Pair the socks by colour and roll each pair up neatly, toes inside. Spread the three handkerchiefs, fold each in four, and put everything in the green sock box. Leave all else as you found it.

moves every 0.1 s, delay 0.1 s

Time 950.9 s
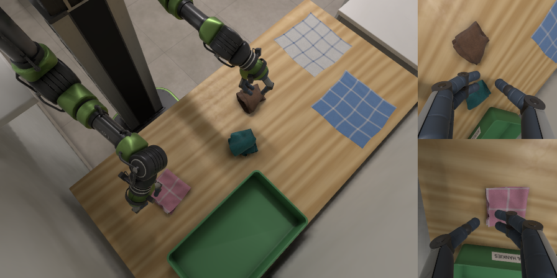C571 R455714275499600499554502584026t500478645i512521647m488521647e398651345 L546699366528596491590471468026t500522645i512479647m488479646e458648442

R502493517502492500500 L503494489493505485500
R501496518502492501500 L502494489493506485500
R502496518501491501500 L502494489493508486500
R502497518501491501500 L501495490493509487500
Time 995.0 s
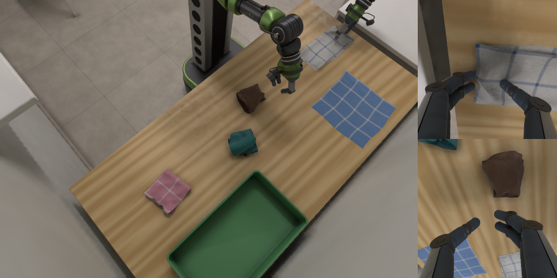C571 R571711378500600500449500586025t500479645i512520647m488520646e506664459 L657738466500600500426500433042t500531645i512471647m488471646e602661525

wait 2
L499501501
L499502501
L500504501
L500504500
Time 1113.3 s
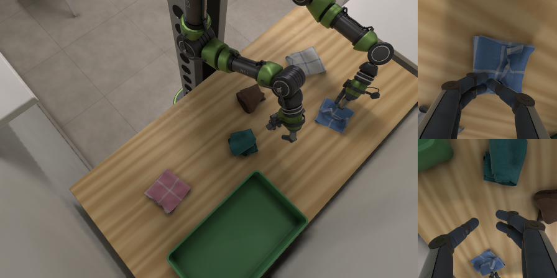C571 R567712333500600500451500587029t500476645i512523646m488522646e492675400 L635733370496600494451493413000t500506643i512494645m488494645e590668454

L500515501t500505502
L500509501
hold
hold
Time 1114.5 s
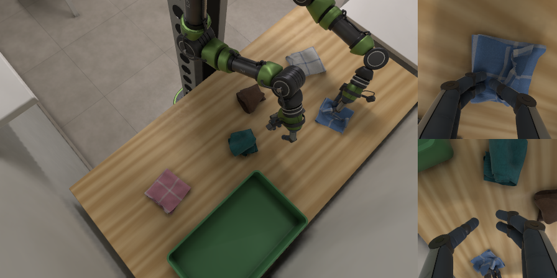C571 R567712333500600500451500587029t500476645i512523646m488522646e492675400 L636738370496600494451493413003t500511645i512490646m488491646e591667453

L499502501
hold
hold
Lm500499500
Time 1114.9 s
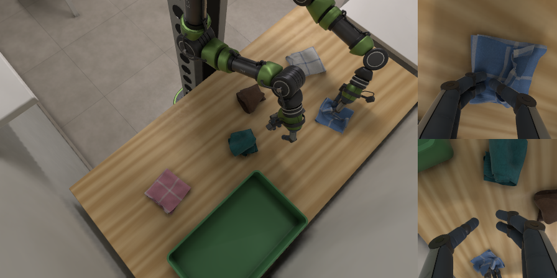C571 R567712333500600500451500587029t500476645i512523646m488522646e492675400 L635739370496600494451493413003t500511645i512491646m488491646e591667453

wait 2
Lt500509500i500489501m500489501
L498500499501500499500t500517500i500478500m500478500
L498500497502501498500t500524500i500469499m500469499
L497501497t500526500i500460497m500461497
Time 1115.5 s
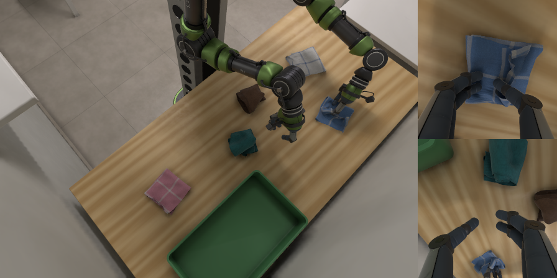C571 R567712333500600500451500587029t500476645i512523646m488522646e492675400 L635739370497600495451494413035t500526646i512474646m488474646e591667453

L498501497502500499500t500527500i500455494m500456494
L497501497t500526500i500456492m500457492
L498500497501500500500t500517499i500467492m500468492
L498500497t500508499i500492499m500498501
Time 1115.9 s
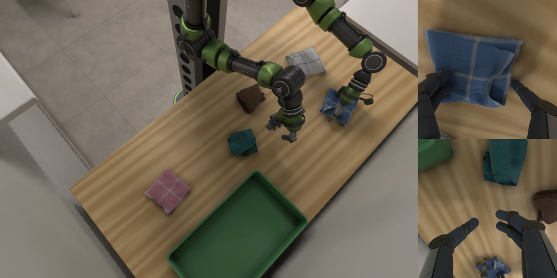C571 R567712333500600500451500587029t500476645i512523646m488522646e492675400 L634739369498600497450496413109t500555646i512428641m488429641e591667452

L498500497500500499500i500514506m500515507
L497501497i500520508m500519507
L497501497501500499500
L497502497i500509503m500510503
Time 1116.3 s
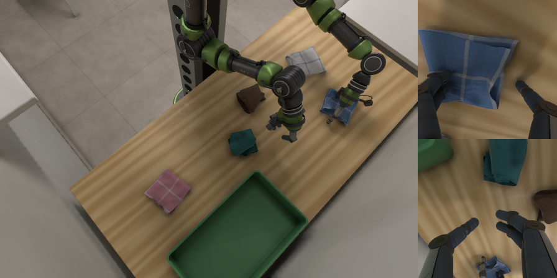C571 R567712333500600500451500587029t500476645i512523646m488522646e492675400 L634739367499600498450498413106t500559645i512436645m488436645e591666451

L497502497i500508502m500509502
L497502497i500508502m500508502
L497501497i500508501m500508502
L497501497i500507501m500508502
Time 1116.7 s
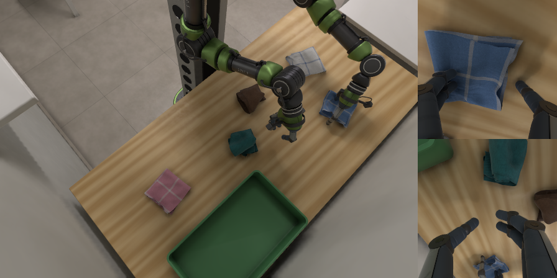C571 R567712333500600500451500587029t500476645i512523646m488522646e492675400 L633739366500600499450499413102t500559645i512439646m488440646e591666450

L496501497i500507501
L496501497
L496502497i500504501
L497502498i500503501
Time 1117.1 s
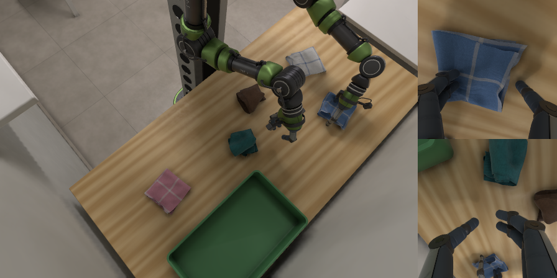C571 R567712333500600500451500587029t500476645i512523646m488522646e492675400 L632739365500600499450499413098t500559645i512444647m488443647e591666449

L497501498i500502501
L497501498i500502501m500504501
L497501497500500500500
L497501497i500501500
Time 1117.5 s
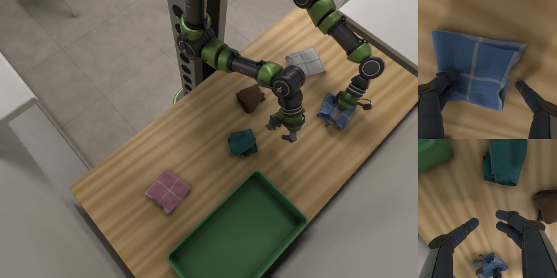C571 R567712333500600500451500587029t500476645i512523646m488522646e492675400 L632739364500600499450499413098t500559645i512443647m488444647e591665448

L497501497m500503500
L497501497m500502500
L497501497
L497501497i500501500m500501500
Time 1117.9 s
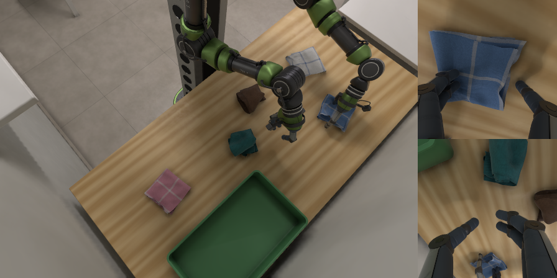C571 R567712333500600500451500587029t500476645i512523646m488522646e492675400 L631739363500600500450500413099t500559645i512443647m488444647e591665447

L497501497i500501500
L497501497i500501500
L497501497i500501500m500501500
L497501497i500501500m500501501
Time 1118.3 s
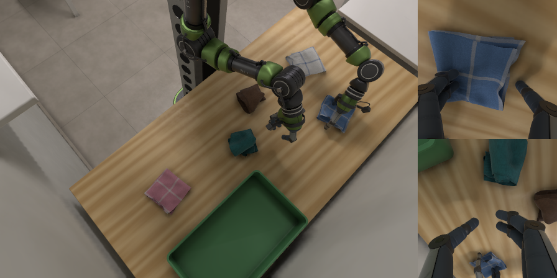C571 R567712333500600500451500587029t500476645i512523646m488522646e492675400 L630739361500600500450500413100t500559645i512442647m488443647e591665446

L497501497i500501500
L497501497i500501500
L497501498
hold
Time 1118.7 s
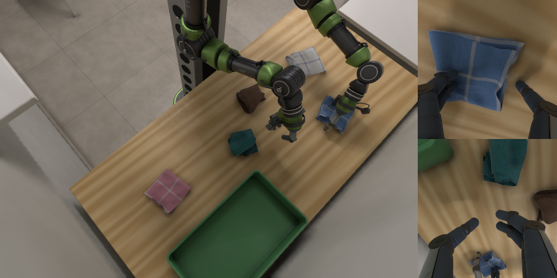C571 R567712333500600500451500587029t500476645i512523646m488522646e492675400 L630739360500600500450500413101t500559645i512442646m488440647e591664445

L498501500m500504500
hold
Lm500505500
hold
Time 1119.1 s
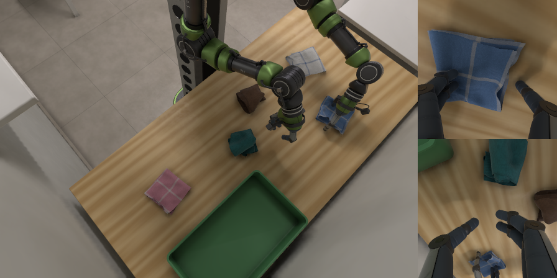C571 R567712333500600500451500587029t500476645i512523646m488522646e492675400 L630739360500600500450500413100t500559645i512442646m488442646e591664445

hold
Lm500503501
hold
Li500501501
L499500501t500496500i500505500m500506500
L499495501t500487500i500513500m500513500
L499489501t500487500i500512500
L499483501t500487500i500512500m500513500
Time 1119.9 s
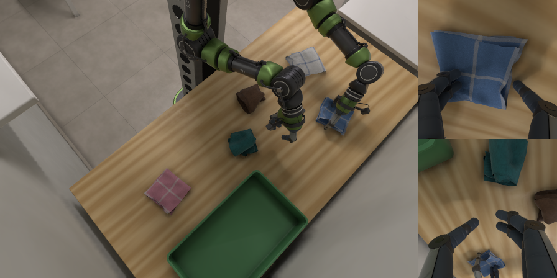C571 R567712333500600500451500587029t500476645i512523646m488522646e492675400 L629738360500600500450500413080t500549645i512452646m488452646e591664446

L500480502t500488500i500512500m500512500
L500479502t500488500i500512500m500512500
L500480501t500489500i500512500m500511500
L500486501t500495500i500504500m500504500
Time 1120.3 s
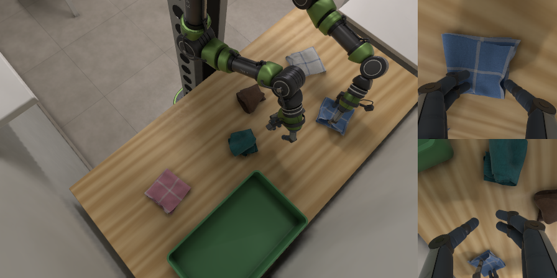C571 R567712333500600500451500587029t500476645i512523646m488522646e492675400 L629732360500600499450499413056t500537645i512463647m488464647e590665447

Li500502500m500502500
Lt500495499i500504499m500504499
Lt500487497i500511498m500510498
Lt500498500i500501500m500501500
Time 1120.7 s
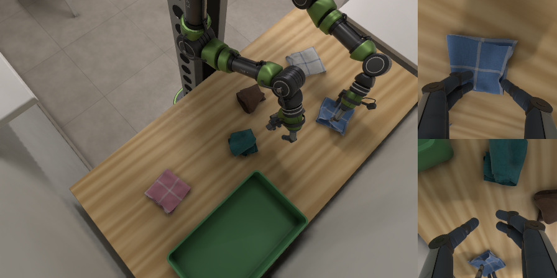C571 R567712333500600500451500587029t500476645i512523646m488522646e492675400 L630730360500600499450499413040t500528644i512471646m488471646e590665447

Lt500503501i500499501m500499501
R499498501 L499497500
R499492501e500492500 L499491500e501492499
R500482501e500483500 L499482500e501483499
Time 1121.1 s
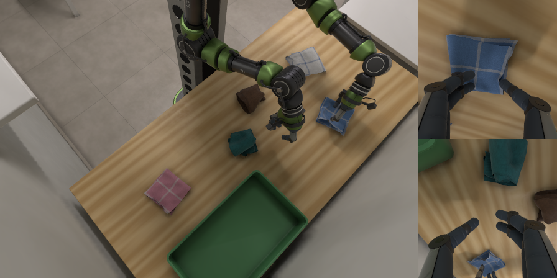C571 R567712333500600500451500587029t500476645i512523646m488522646e492675400 L629729360500600499450499413043t500530645i512470647m488470647e590665447

R500473501e501475499 L500473501e501475499
R500468501e501473499 L499468501e501473500
R499468501e501473499 L499468502e500473500
R499473501e501473500 L499473501e501473499
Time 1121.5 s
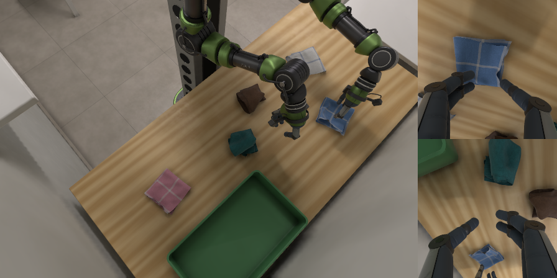C571 R567702333500600500451500587029t500476645i512523646m488522646e492666400 L629719360500600499450499413043t500531645i512470647m488470647e590656447

R500481501e500476500 L500481501e501475499
R500491501 L500491501
hold
hold
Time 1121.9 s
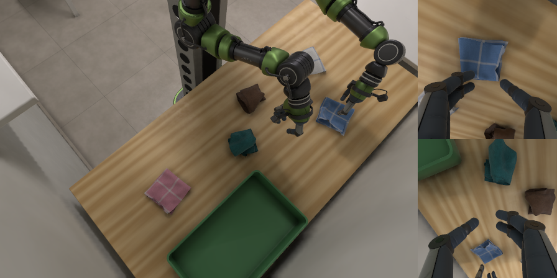C571 R567697333500600500451500587029t500476645i512523646m488522646e492660400 L629715360500600499450499413043t500531645i512470647m488470647e590650447

hold
hold
R503502500500503500500t500493500i500507500m500508500 L498499507500501500500
R507505499499507500500 L497499514501503500500
R514510498499511500500t500494500 L494499523501506499500
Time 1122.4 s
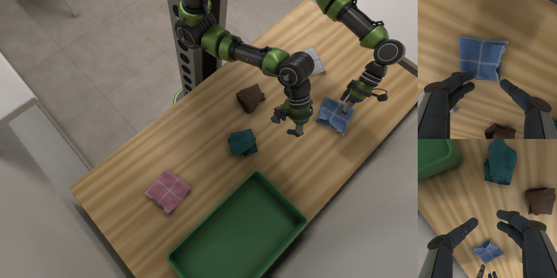C571 R568698333500600500454500589039t500471646i512528646m488528646e492660399 L629714362500600499449499414043t500531645i512470647m488470647e589651448

R519513498500514499500 L493500530501509499500
R524516499500517499500 L490500535501511499500
R527518501500519500500 L489501538502512499500
R529519503500520500500 L486502537502512499500
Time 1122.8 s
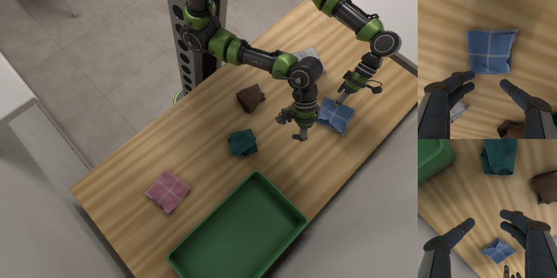C571 R576703332500600500471500596044t500469645i512530646m488530646e498660395 L626715372501600501439501420043t500531645i512470647m488470647e585654456

R530519504500520500500 L485503536502512499500
R531518505499520500500 L483503534502512499500
R532518506499520500500 L481503532502512499500
R533518507500520500500 L479503530502512499500
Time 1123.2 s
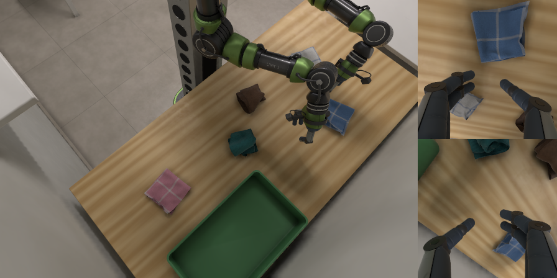C571 R585709333500600500491500600044t500469646i512530646m488530646e505660391 L622716383503600502430503429043t500531645i512470647m488470647e581657462

R534518509500520500500 L477504528501512499500
R535517512500520499500 L476507527501513499500
R537517515500520499500 L475509527501513500500
R539517517500520500500 L474511527501513500500
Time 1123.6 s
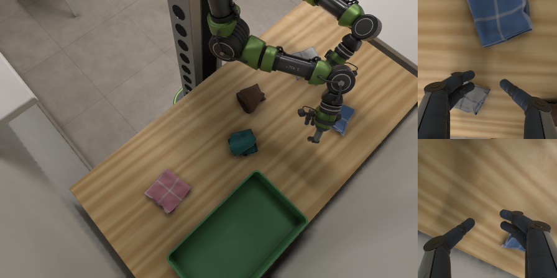C571 R598717336500600500518500598044t500469645i512530646m488530646e521657386 L614718393505600503419505441043t500531645i512470647m488470647e574659472

R540517520500520500500 L473513526500512500500
R540516521500519500500 L473514524500512500500
R538515521500518499500 L473514521500511501500
R532512519500515499500 L477511516500510501500
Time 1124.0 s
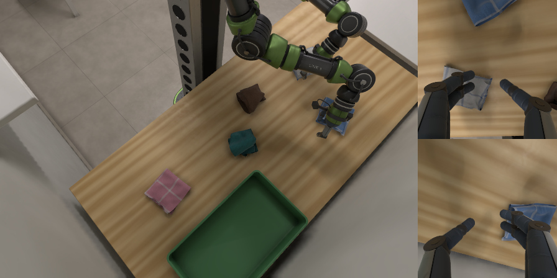C571 R611722342500600499538501593044t500469645i512530646m488530646e534652384 L606722401505600502412506452043t500531645i512470647m488470647e569660478

R524509516500512500500 L481509512500507500500
R514504510 L488505507500504500500
hold
hold
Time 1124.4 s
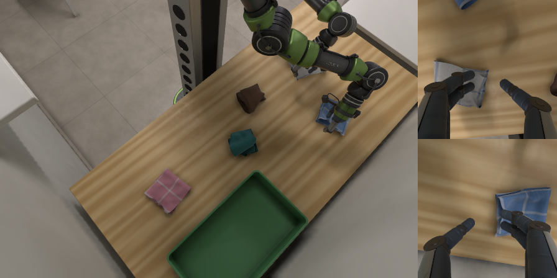C571 R619725347500600499549501587044t500469645i512530646m488530646e547645383 L600725405505600502409505459043t500531645i512470647m488470647e566660482

hold
hold
R499500500
hold
L499500500
